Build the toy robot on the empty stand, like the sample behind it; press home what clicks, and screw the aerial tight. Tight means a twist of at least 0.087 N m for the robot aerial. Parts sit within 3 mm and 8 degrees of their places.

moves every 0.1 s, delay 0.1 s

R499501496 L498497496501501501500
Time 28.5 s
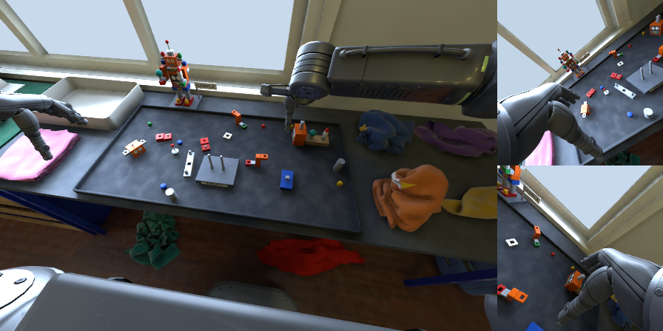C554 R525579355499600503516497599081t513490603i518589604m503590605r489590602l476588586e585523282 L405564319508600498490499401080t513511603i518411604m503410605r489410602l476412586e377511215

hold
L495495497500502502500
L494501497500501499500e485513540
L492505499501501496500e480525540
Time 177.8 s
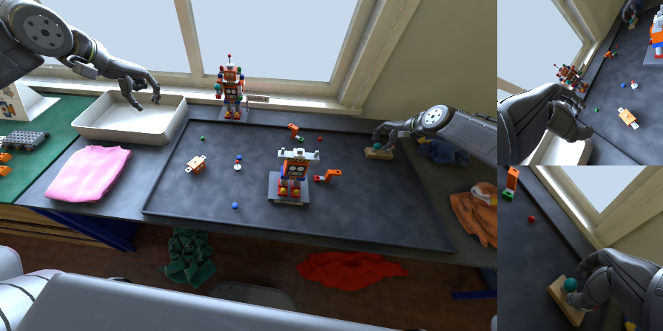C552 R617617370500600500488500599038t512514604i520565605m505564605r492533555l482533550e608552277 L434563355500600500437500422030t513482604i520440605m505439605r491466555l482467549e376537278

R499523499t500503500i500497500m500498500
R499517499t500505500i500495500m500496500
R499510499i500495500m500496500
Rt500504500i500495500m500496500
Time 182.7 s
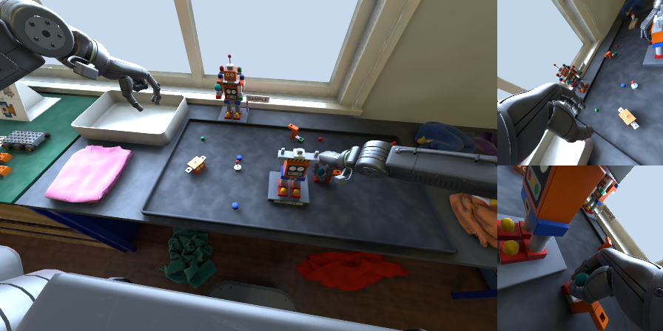C552 R556623341497600501455498589009t512527604i520547606m506549605r491536547l482535543e614547270 L434563355500600500437500422030t513482604i520440605m505439605r491466555l482467549e376537278

R500508499
R500506499
hold
Rt503513497i498490497
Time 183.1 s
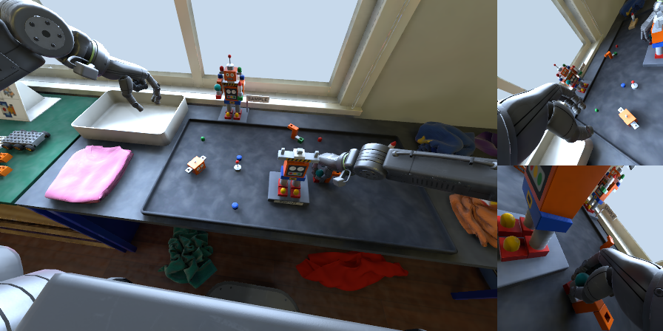C552 R556625341498600501455498589009t512527604i520547606m505549605r491536547l482535543e614548271 L434563355500600500437500422030t513482604i520440605m505439605r491466555l482467549e376537278

Rt503514496i498490496m499496498
R500500499t504516495i498489495
hold
Ri497490496
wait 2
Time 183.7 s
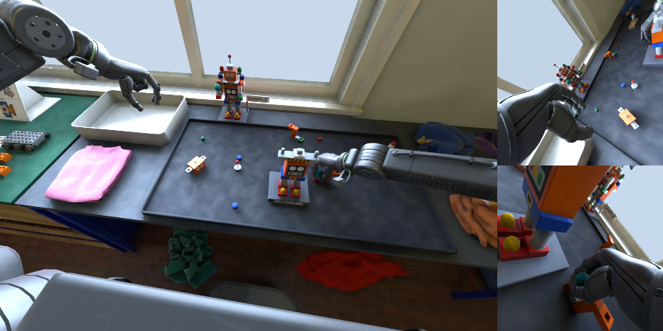C552 R556625341498600501455498589008t512527604i521546606m505549604r491536547l482535543e613548271 L434563355500600500437500422030t513482604i520440605m505439605r491466555l482467549e376537278

hold
Rt502510497i499492497m500497499
Rt501502500i500498500m500499500
Rt500499500i500501500m500501500
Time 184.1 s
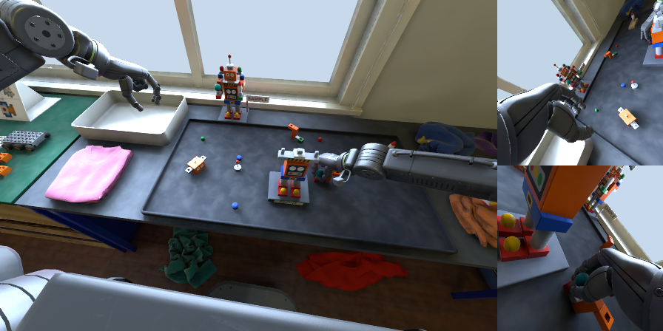C552 R556625341498600501455498589008t512527605i521547606m504549605r491536547l482535543e613548271 L434563355500600500437500422030t513482604i520440605m505439605r491466555l482467549e376537278

Rt500499500i499502500m500502500
R501500499t500498500i499502500m500502500
Rt500498500i500503500m500503500
Rt500494499i500509499m500507500r500500501l500500501
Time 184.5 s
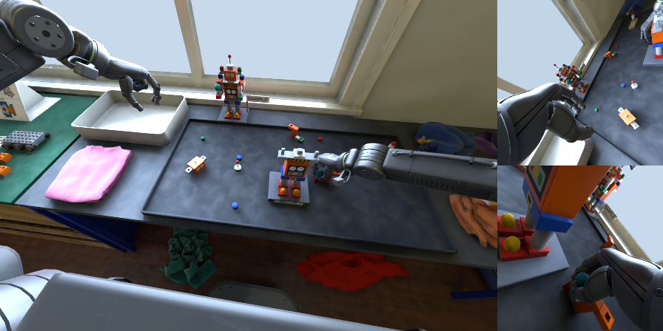C552 R556625341498600501455498589013t512525605i520549606m504551605r491536547l482535543e614548271 L434563355500600500437500422030t513482604i520440605m505439605r491466555l482467549e376537278

Rt501489499i500514499m500512500r500499504l500499503
Rt501492500r500499503
Ri500507500m501506500r500499505l501499504
Rr500500503l500500503
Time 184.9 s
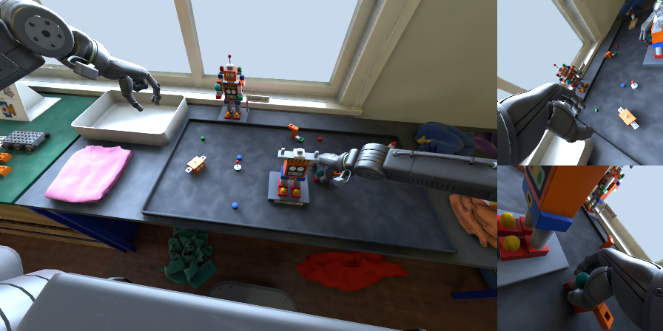C552 R556625341498600501455498589034t512516604i520562605m505562605r491535550l482534546e614548271 L434563355500600500437500422030t513482604i520440605m505439605r491466555l482467549e376537278

Rr500501503
R500497499r500500502
R500489499l500500501
R501481499
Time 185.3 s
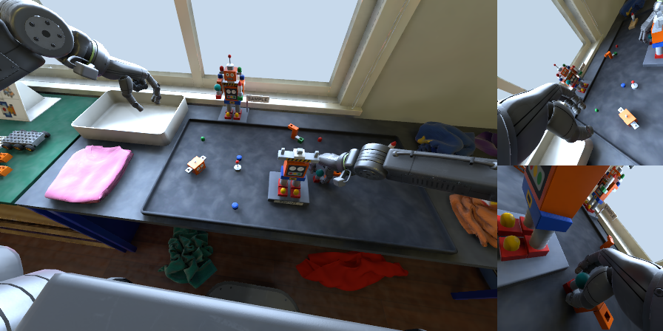C552 R556624341498600501455498589035t512515605i520563605m505563605r491535554l481534548e614547270 L434563355500600500437500422030t513482604i520440605m505439605r491466555l482467549e376537278

R501474499r500499501
R502474499
R501481499
hold
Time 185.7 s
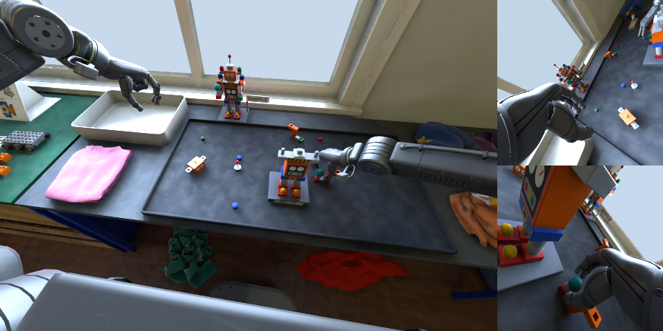C552 R556617341498600501455498589035t513515605i520563605m505563605r492534555l481534549e615544269 L434563355500600500437500422030t513482604i520440605m505439605r491466555l482467549e376537278

hold
Rt500504500i500496500m500497500l501499501
Rt500510500i500490500m500491500
Rt500512500i500488500m500489501
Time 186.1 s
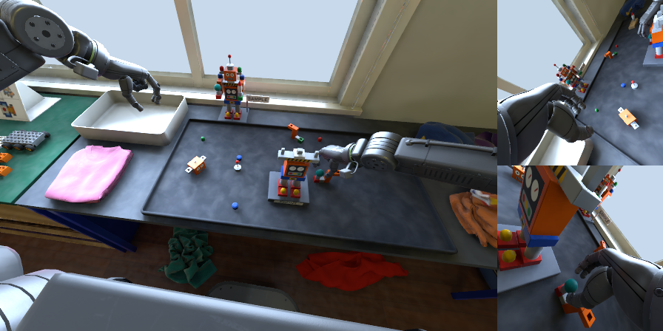C552 R556616341498600501455498589032t513517605i520561605m505561605r492534555l482533550e615544268 L434563355500600500437500422030t513482604i520440605m505439605r491466555l482467549e376537278

hold
Rt501509498i499496499m500497499r500500499l500500499
Rt500502500i500497500m500497500r500500501l501500500
Rt500504499i500497500m500497499r500501500l501500500
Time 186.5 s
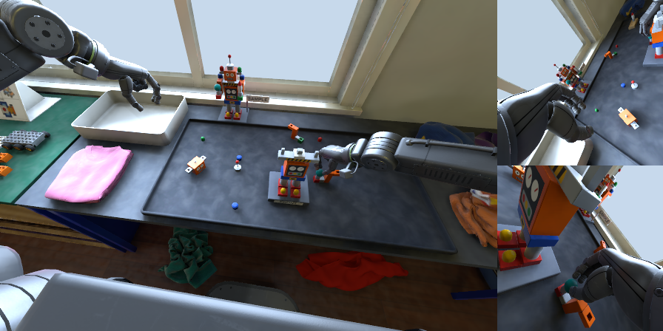C552 R556616341498600501455498589010t513529604i520551605m505552605r492534555l482533550e615544268 L434563355500600500437500422030t513482604i520440605m505439605r491466555l482467549e376537278

Rt501513496i499493498m499492497r500500498l500500499
Rt500501500i500499500m500499500r500500499l500500501
Rt500506498i499496499m500497499l500500499
Rt500501500i500499500r500500498l500500498
